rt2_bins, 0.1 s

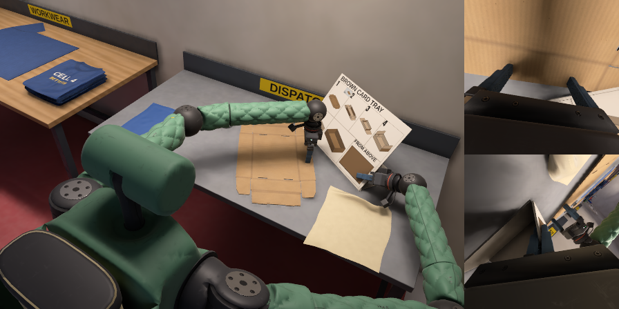R 914 -297 45, 25 86 -45, -73 47 50, 3. L 959 -53 23, 1 0 -100, 89 45 1, 110. Base. Camera -247 -439 1054, 64 41 -65, 55 -83 2

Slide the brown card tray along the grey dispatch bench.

0 128 128 128 128 128 128 255 128 128 128 128 128 128 0 128 128 128
